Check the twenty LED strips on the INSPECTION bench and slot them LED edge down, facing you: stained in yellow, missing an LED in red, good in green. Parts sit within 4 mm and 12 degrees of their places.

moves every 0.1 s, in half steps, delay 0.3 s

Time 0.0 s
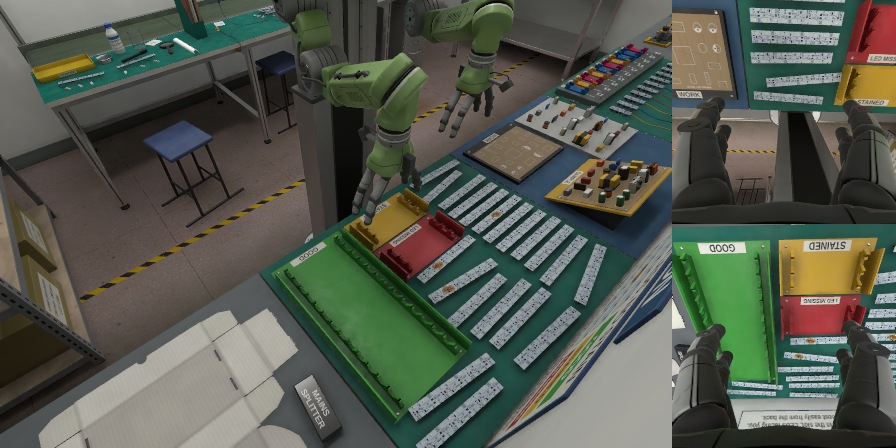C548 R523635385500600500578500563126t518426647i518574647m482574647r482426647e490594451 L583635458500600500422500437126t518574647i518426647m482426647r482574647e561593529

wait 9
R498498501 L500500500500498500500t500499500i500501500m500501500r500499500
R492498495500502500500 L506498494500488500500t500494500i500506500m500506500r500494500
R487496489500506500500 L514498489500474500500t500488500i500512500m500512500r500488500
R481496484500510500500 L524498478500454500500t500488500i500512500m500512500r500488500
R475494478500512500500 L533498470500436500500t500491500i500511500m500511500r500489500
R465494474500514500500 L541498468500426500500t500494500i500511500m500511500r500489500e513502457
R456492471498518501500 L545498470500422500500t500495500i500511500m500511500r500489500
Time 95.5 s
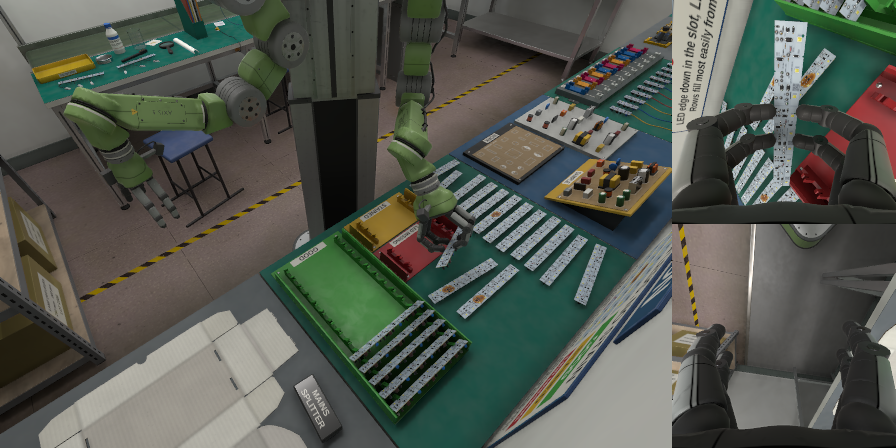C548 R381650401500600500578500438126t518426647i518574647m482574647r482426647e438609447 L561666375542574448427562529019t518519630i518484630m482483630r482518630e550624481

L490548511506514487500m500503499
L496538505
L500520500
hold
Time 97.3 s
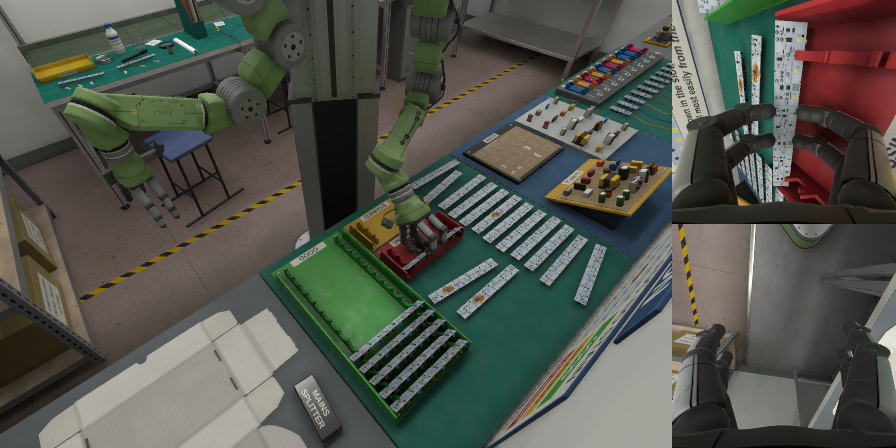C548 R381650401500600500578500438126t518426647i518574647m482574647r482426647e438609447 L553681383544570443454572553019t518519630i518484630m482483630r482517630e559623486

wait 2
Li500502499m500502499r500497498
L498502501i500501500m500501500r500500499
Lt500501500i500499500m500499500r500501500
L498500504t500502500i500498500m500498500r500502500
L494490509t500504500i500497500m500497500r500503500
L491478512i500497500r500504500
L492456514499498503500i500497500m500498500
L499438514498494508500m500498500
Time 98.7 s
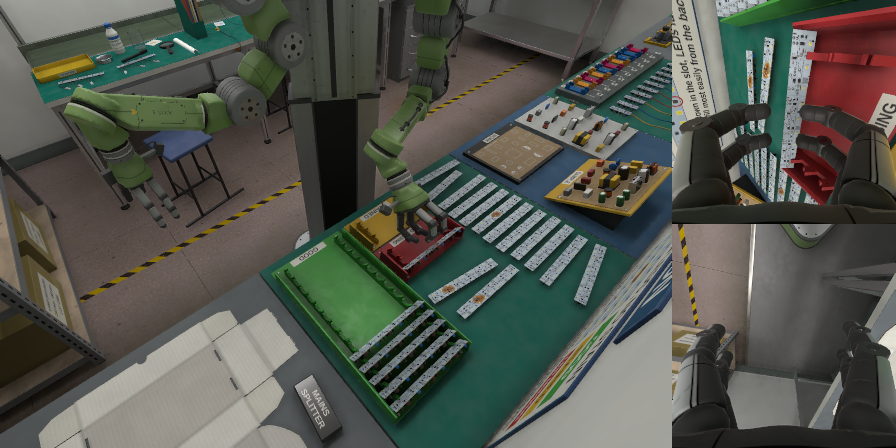C548 R381650401500600500578500438126t518426647i518574647m482574647r482426647e438609447 L551671386543571444450570551028t518522630i518479630m482479630r482521630e561621488

L553496495495438550500
L553498495496436547500
L555498497497434544500
L555498497499432540500
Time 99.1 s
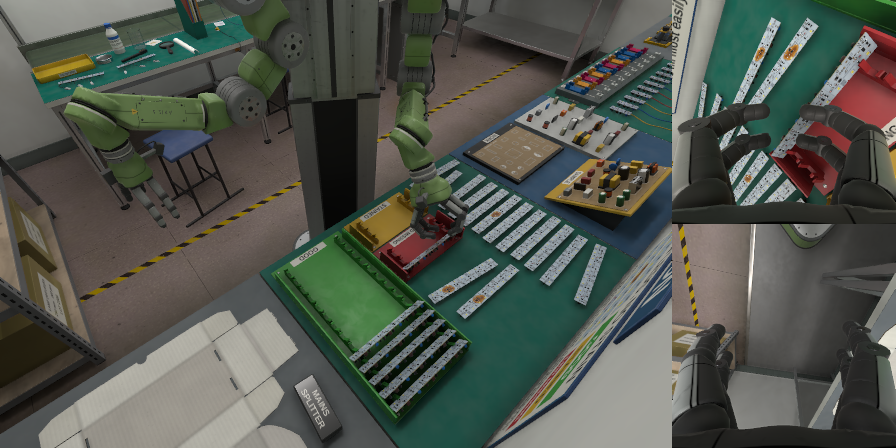C548 R381650401500600500578500438126t518426647i518574647m482574647r482426647e438609447 L561668386534583456413546520029t518522631i518478631m482478630r482522630e551620490

L553498498500432538500
L553500498500430535500
L555500497501428532500
L555498497503428531500
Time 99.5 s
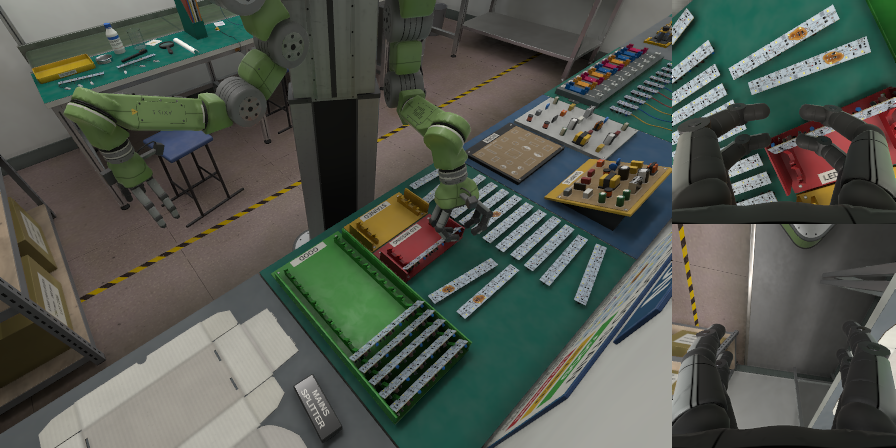C548 R381650401500600500578500438126t518426647i518574647m482574647r482426647e438609447 L572668385524592468405517475029t518522631i518478631m482478630r482522630e543623481

L555498497505426527500
L555498497506426525500
L555500497505424520500
L556498499504424518500
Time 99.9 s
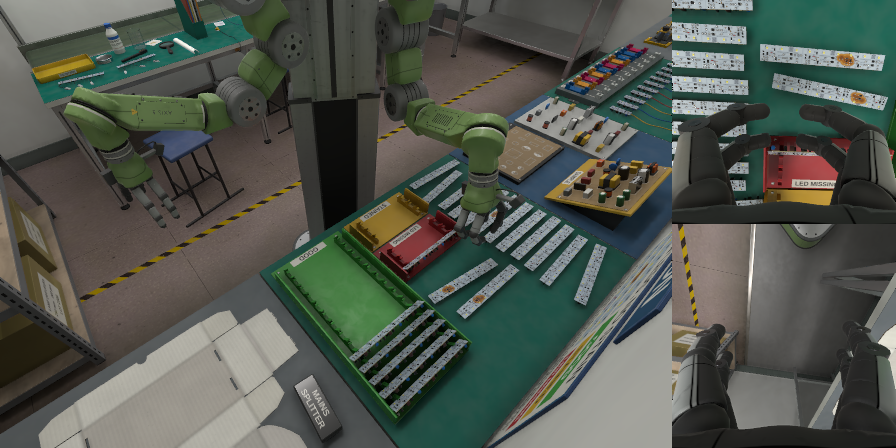C548 R381650401500600500578500438126t518426647i518574647m482574647r482426647e438609447 L582668385515597480428496430029t518522631i518478631m482478630r482522630e543624468

L554498500506424517500
L554498500505424516500
L556498499505422511500
L557500498506422510500
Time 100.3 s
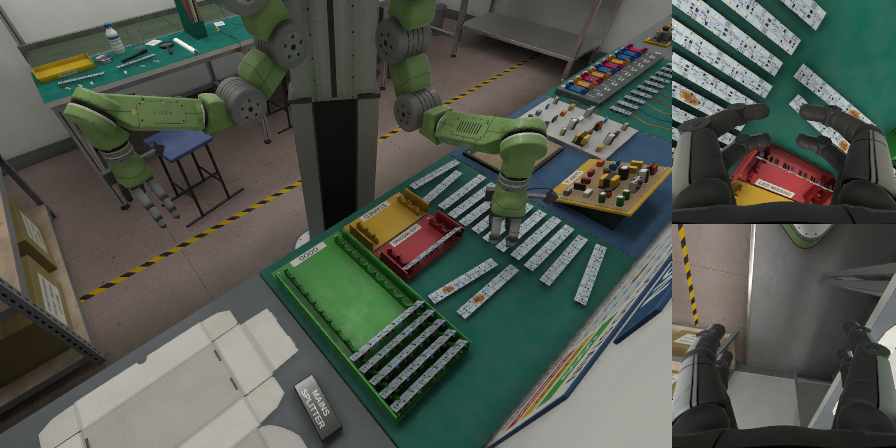C548 R381650401500600500578500438126t518426647i518574647m482574647r482426647e438609447 L592668384509599489470492405029t518522631i518478631m482478630r482522630e549624456

L566504500507424507500
L576510498506432506500
L583518498504446502500
L586520499501464502500
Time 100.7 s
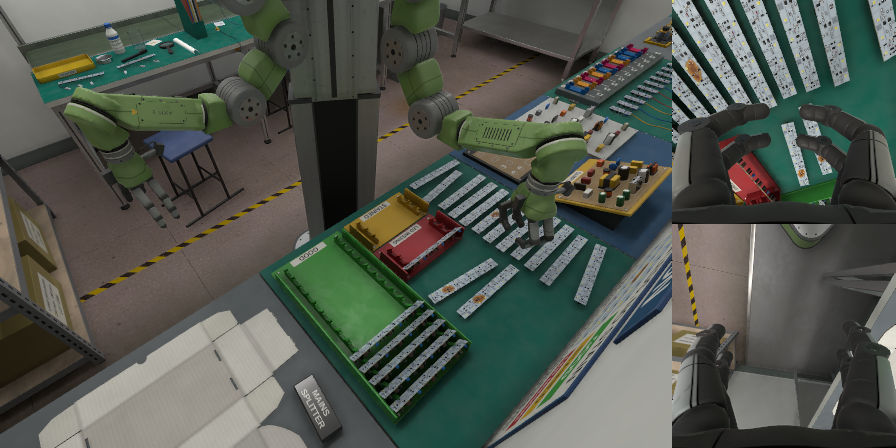C548 R381650401500600500578500438126t518426647i518574647m482574647r482426647e438609447 L603668384503600496525495403029t518522631i518478631m482478630r482522630e557623446

L582522499500478500500
L574522499500488500500
L566522500
L558520499
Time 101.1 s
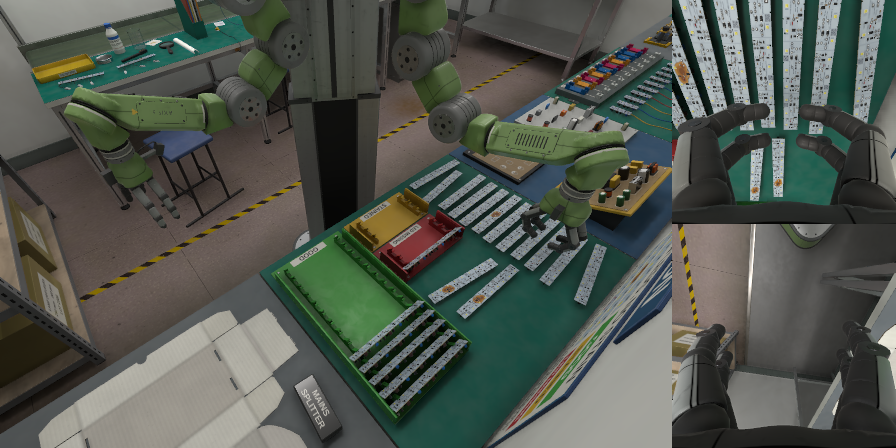C548 R381650401500600500578500438126t518426647i518574647m482574647r482426647e438609447 L620672383500600500561500421029t518522631i518478631m482478630r482522630e567621438

L547516500499500498500
L533510501
L517504501
hold
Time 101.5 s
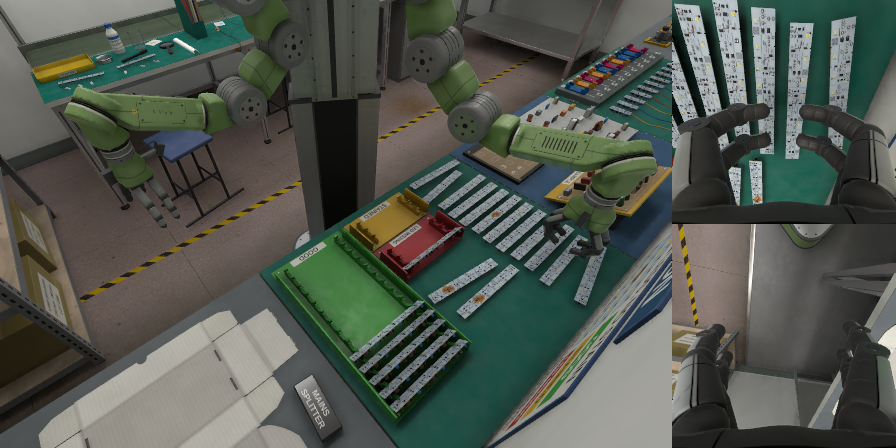C548 R381650401500600500578500438126t518426647i518574647m482574647r482426647e438609447 L636677382499600500565501424029t518522631i518478631m482478630r482522630e577617433

hold
hold
hold
hold
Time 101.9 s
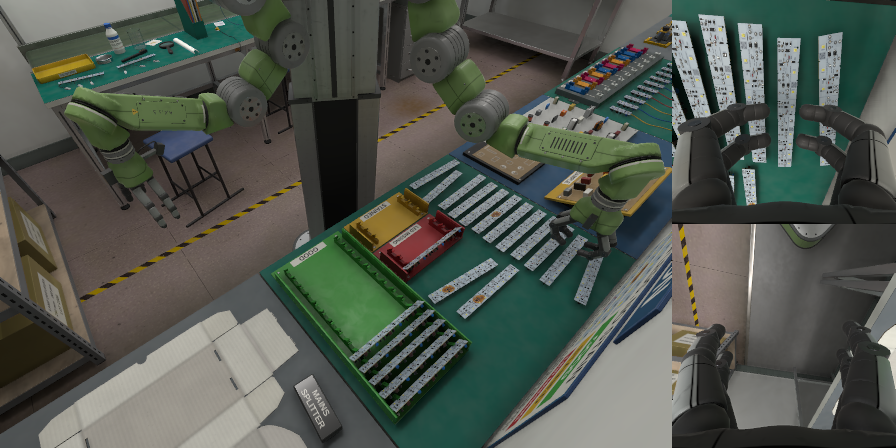C548 R381650401500600500578500438126t518426647i518574647m482574647r482426647e438609447 L639678382499600500565501424029t518522631i518478631m482478630r482522630e580616432

hold
L496508498
L496520493
L496532493
L497538495499500498500
L496534498
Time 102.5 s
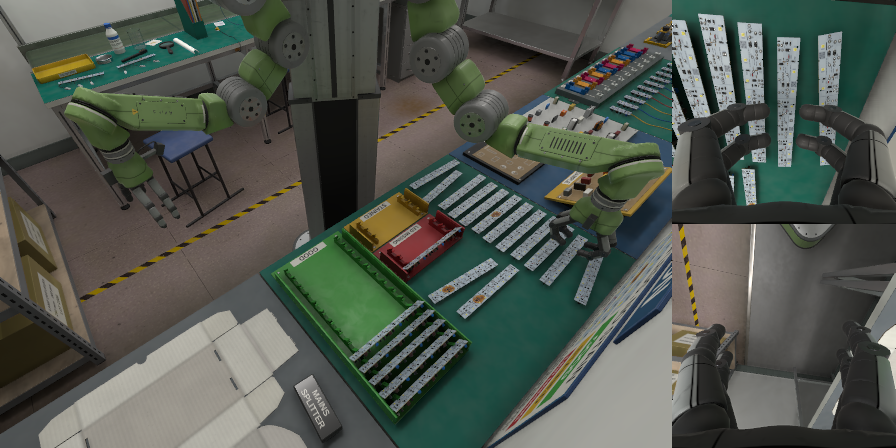C548 R381650401500600500578500438126t518426647i518574647m482574647r482426647e438609447 L639679382499600500565500424029t518522631i518478631m482478630r482522630e580616432

L497524499
L499514503
hold
hold
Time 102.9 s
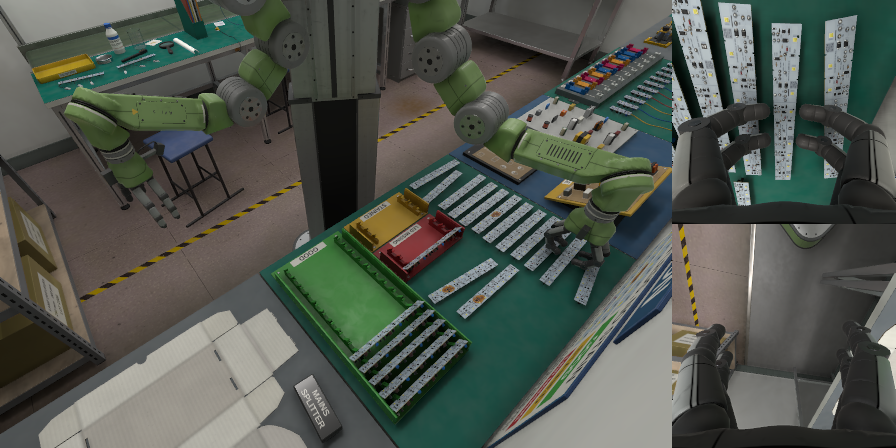C548 R381650401500600500578500438126t518426647i518574647m482574647r482426647e438609447 L638686380500600500565500424029t518522631i518478631m482478630r482522630e580617431

Lm500500501
Li500499501
hold
hold
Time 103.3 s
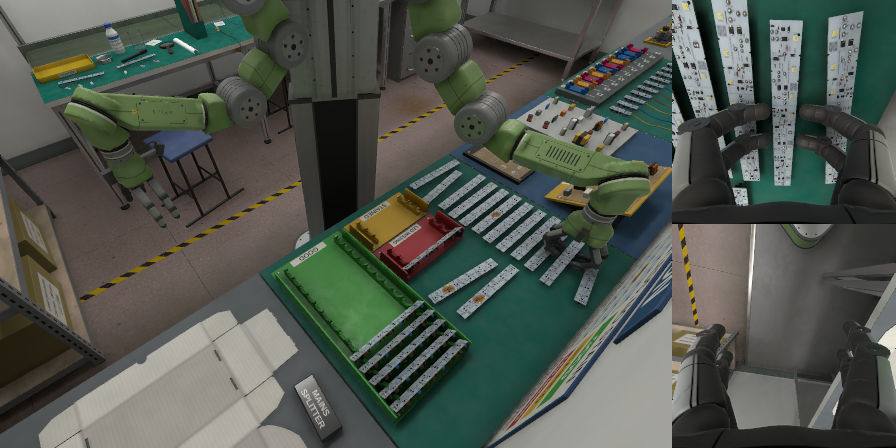C548 R381650401500600500578500438126t518426647i518574647m482574647r482426647e438609447 L638687380500600500565500424028t518522631i518478630m482478630r482522630e580617431

Lt500494500i500504501m500505501r500495501
L499504503m500505500
Li500504500m500505500r500495500
Lt500500499i500505500m500502500r500495500
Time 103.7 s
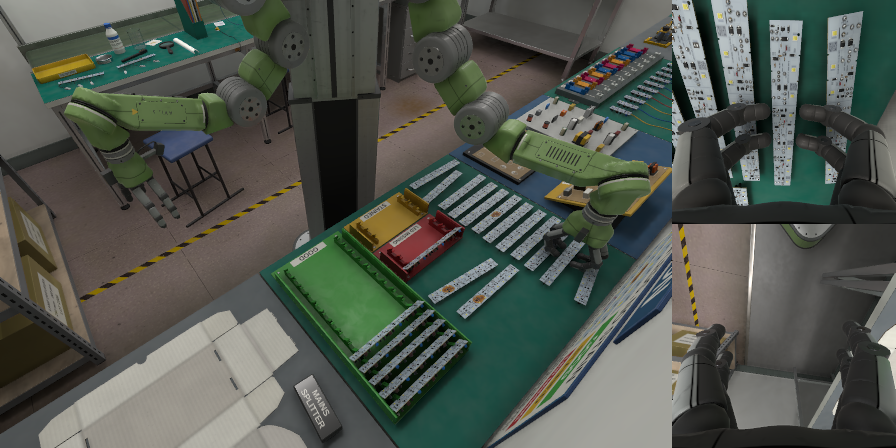C548 R381650401500600500578500438126t518426647i518574647m482574647r482426647e438609447 L639687380500600500565500424029t518522631i518478630m482478631r482522630e580617431

Li500502499m500503499r500497498
Lt500499498i500505498m500506497r500494497
hold
L498500504
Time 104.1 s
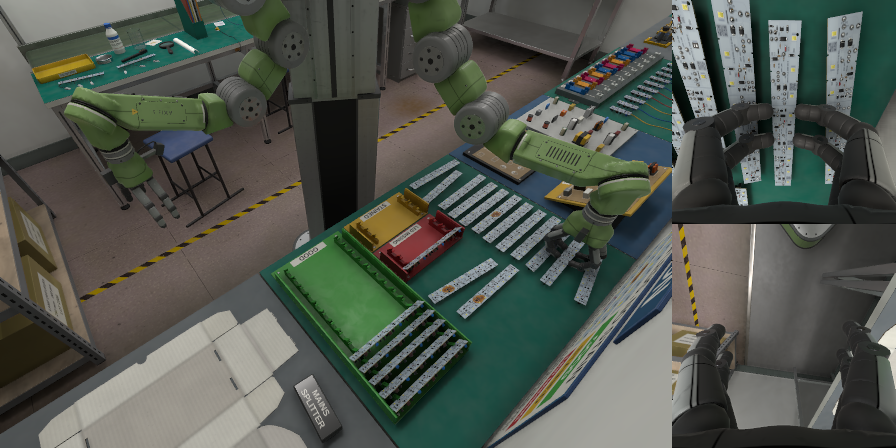C548 R381650401500600500578500438126t518426647i518574647m482574647r482426647e438609447 L639687380500600500565500424020t518518631i518482630m482482631r482518631e581617431

L498490504m500505498
L498474501r500495498
L500444500
L496422500
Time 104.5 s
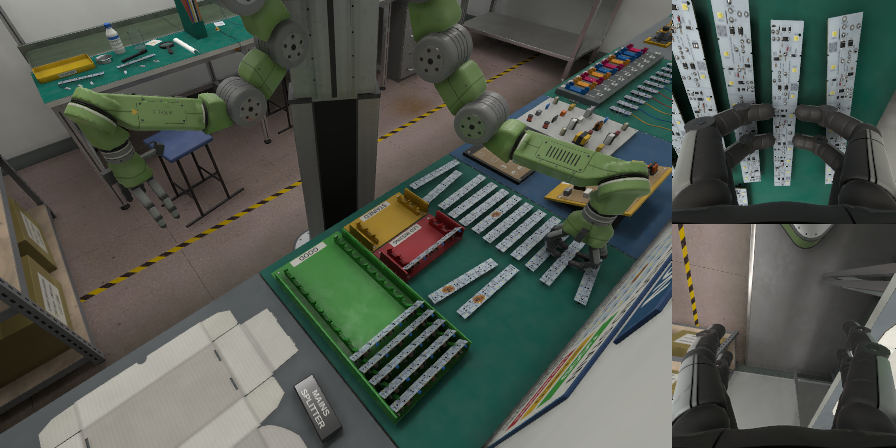C548 R381650401500600500578500438126t518426647i518574647m482574647r482426647e438609447 L639687380500600500565500424019t518518629i518483630m482483630r482517630e580617431

L473412498500512500500
L444416490499528498500
L410442483498544497500
L385468477497558495500
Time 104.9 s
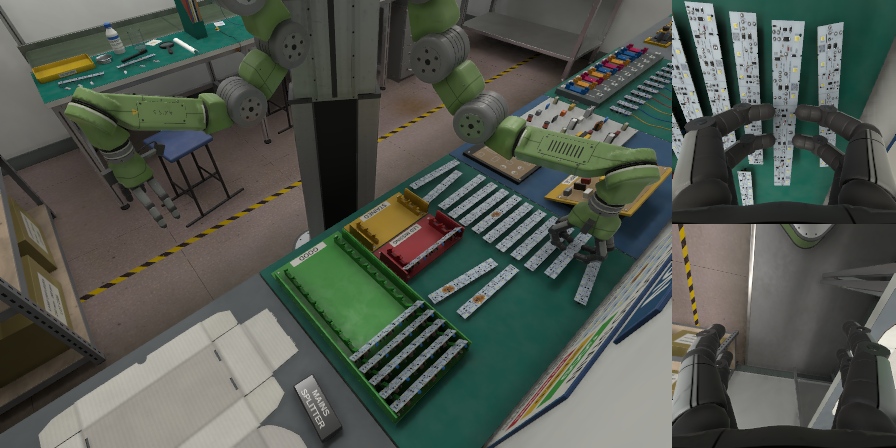C548 R381650401500600500578500438126t518426647i518574647m482574647r482426647e438609447 L638678380500600499565499424019t518518630i518483630m482483630r482517630e580616431

L370488476497566495500
L368494475496568493500
L368500480496572490500
L370500483495576489500
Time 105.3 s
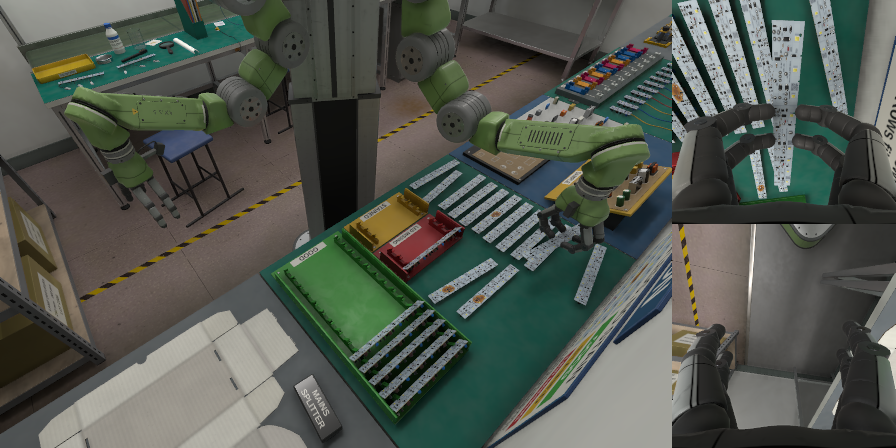C548 R381650401500600500578500438126t518426647i518574647m482574647r482426647e439609447 L625666378503600498547497412019t518518630i518483630m482483630r482517630e569618435

L374500490496578486500
L382500495495580484500
L393502502496578482500
L403502506496578479500
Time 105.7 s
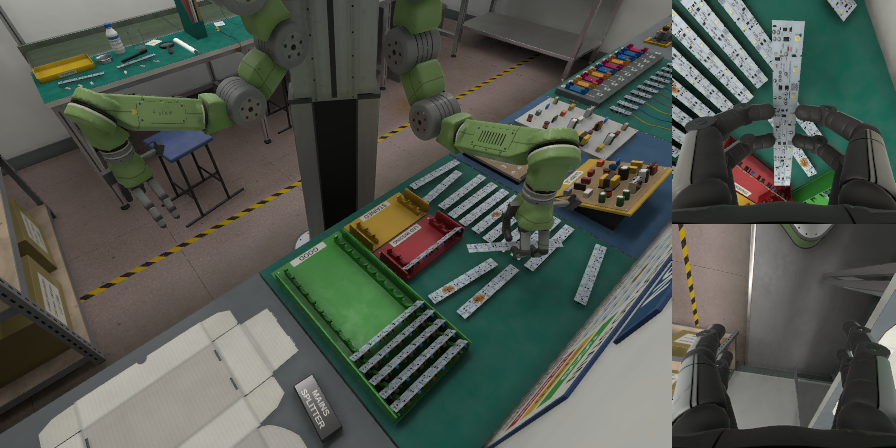C548 R381650401500600500578500438126t518426647i518574647m482574647r482426647e439609447 L599665373507599493499493400019t518518630i518483630m482483630r482517630e555622443

L415500510497576476500
L424500514498576473500
L435502516498574471500
L444502520499574468500
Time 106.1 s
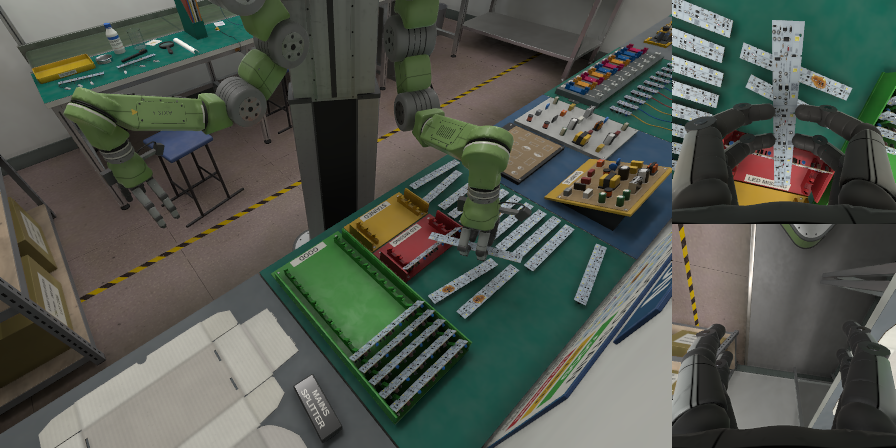C548 R381650401500600500578500438126t518426647i518574647m482574647r482426647e438609447 L573665372515597483439496421019t518518630i518483630m482483630r482517630e547624456

L453500522499572463500
L459500525501570460500t500498499
L468502524503566458500m500504499
L475502525503566456500
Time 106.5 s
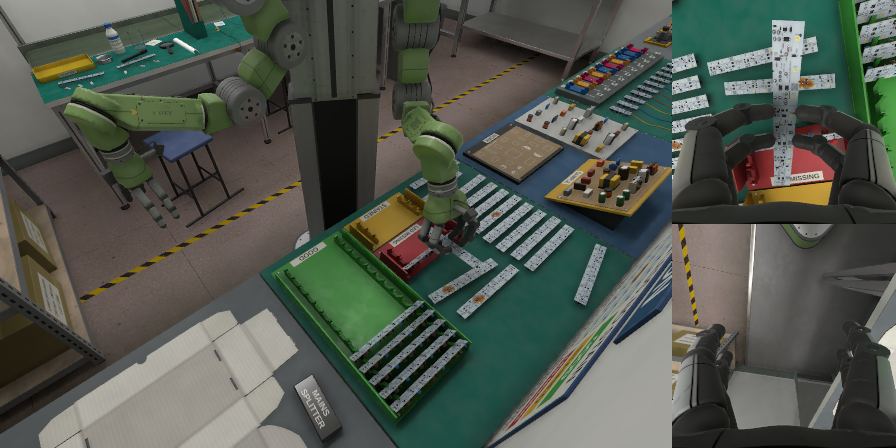C548 R381650401500600500578500438126t518426647i518574647m482574647r482426647e438609447 L559665375524593471408512463019t518518630i518483630m482483630r482517630e546624468

L483502527506564452500
L489502528506562449500m500504498
L493506527507558446500
L495514526509554445500
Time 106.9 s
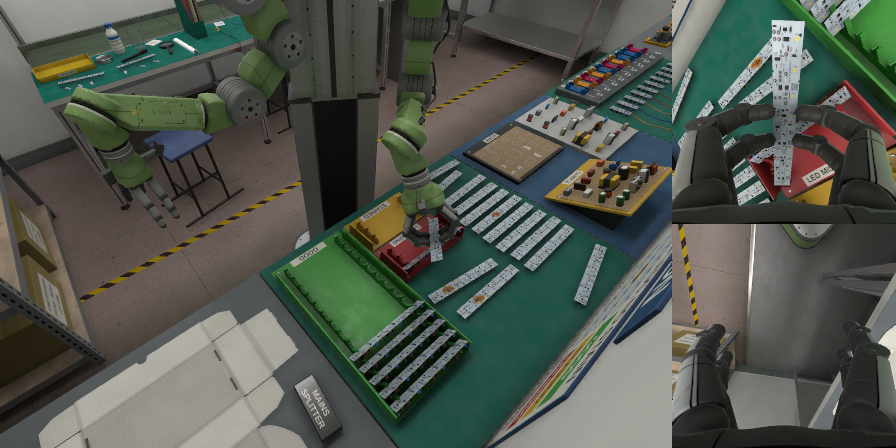C548 R381650401500600500578500438126t518426647i518574647m482574647r482426647e438609447 L552665379534584458410542510019t518518630i518483630m482483630r482517630e551622479

L496536521506540456500
L498554513504524472500
L500552507502510487500
L501538502
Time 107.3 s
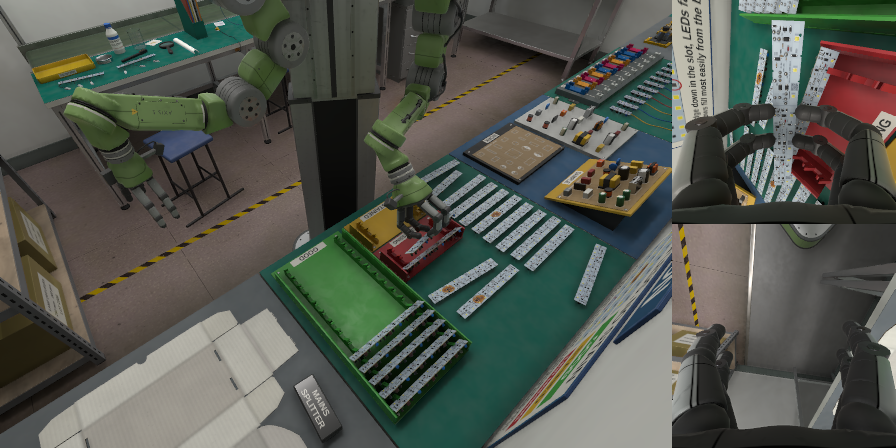C548 R381650401500600500578500438126t518426647i518574647m482574647r482426647e438609447 L550666384544572446443569545019t518518630i518483630m482483630r482517630e560619486

L500520500501500502500
hold
hold
hold
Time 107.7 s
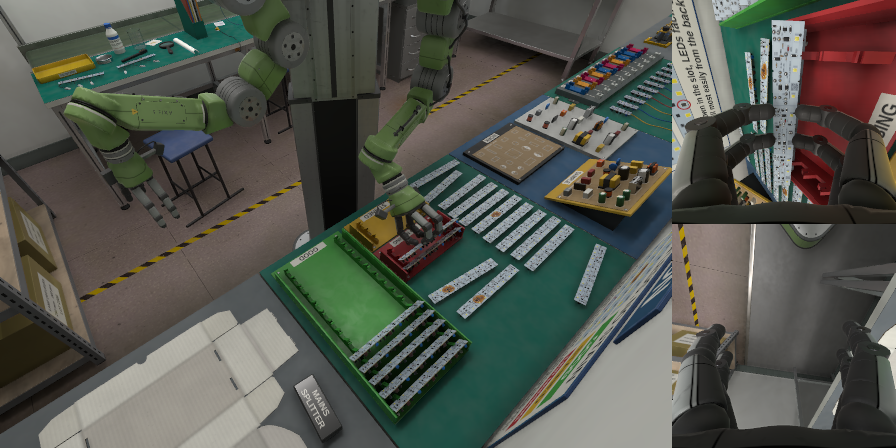C548 R381650401500600500578500438126t518426647i518574647m482574647r482426647e438609447 L550675386547566442459575552019t518518630i518483630m482483630r482517630e563620486

hold
L500504507501500502500
L496510512
L492514514501500502500
L491514512
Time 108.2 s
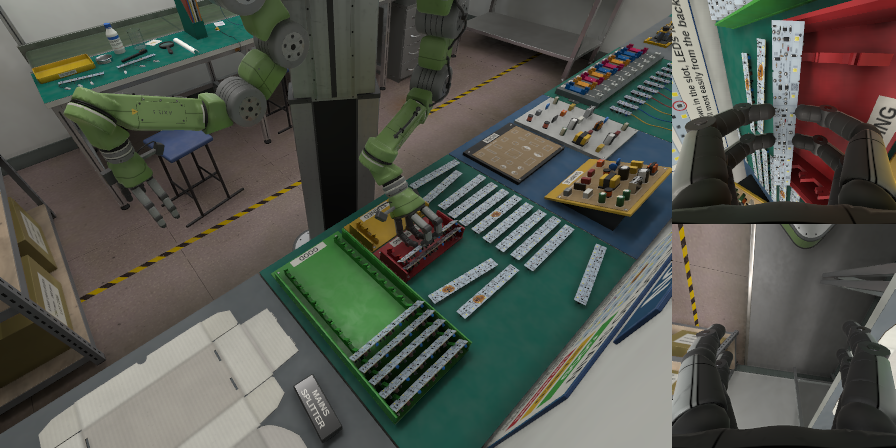C548 R381650401500600500578500438126t518426647i518574647m482574647r482426647e438609447 L550677386546567442458574552019t518518630i518483630m482483630r482517630e562621486

L493514511
L494512509
L495508508
hold
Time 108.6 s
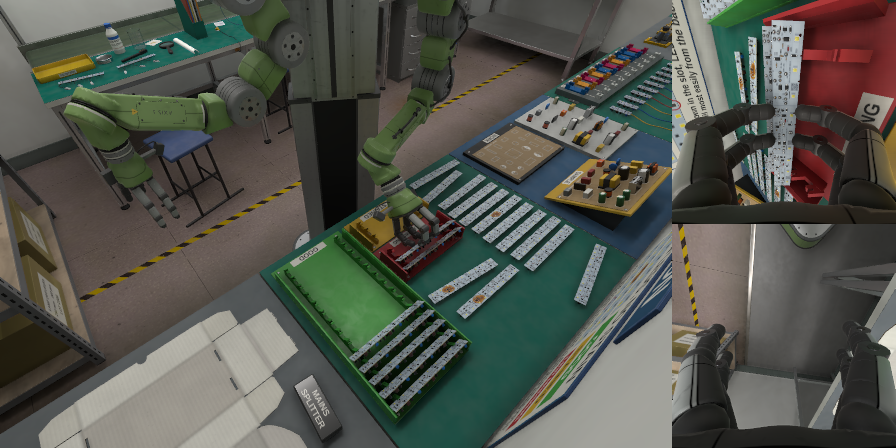C548 R381650401500600500578500438126t518426647i518574647m482574647r482426647e438609447 L549679388546568442457573553019t518518630i518483630m482483630r482517630e564621485

hold
Li500505498
hold
hold
